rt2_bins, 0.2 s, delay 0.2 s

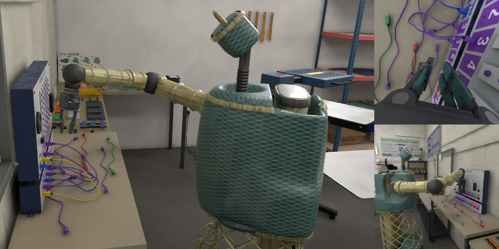R 763 -47 186, 10 14 -99, 90 42 15, 24. Base. Camera 46 1353 694, 14 -95 -30, -99 -16 5

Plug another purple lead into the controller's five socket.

0 129 128 88 128 126 134 201 128 128 128
